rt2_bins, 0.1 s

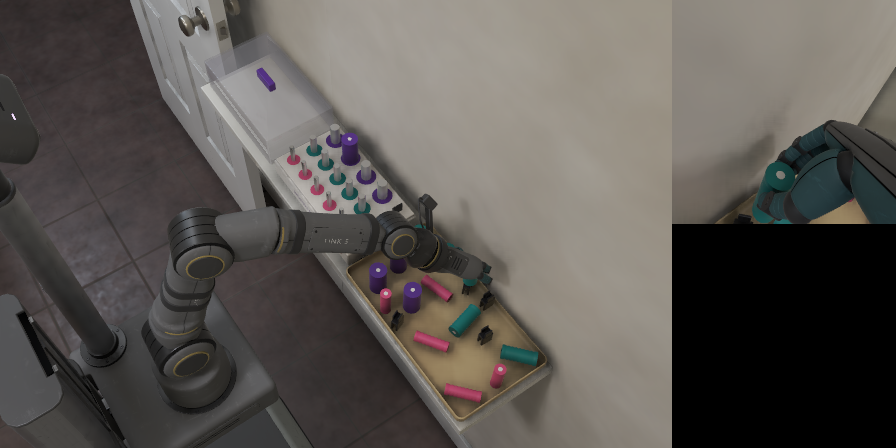R 563 -172 130, 45 19 -87, 40 -92 0, 20, tips 13 22 104, 18 54 106, 3 55 105. Base. Camera 12 -651 1347, 28 48 -83, 83 -56 -4

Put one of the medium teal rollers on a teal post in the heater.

0 125 146 131 128 129 136 239 128 128 128 128 128 128 128 128 128 128 128 128
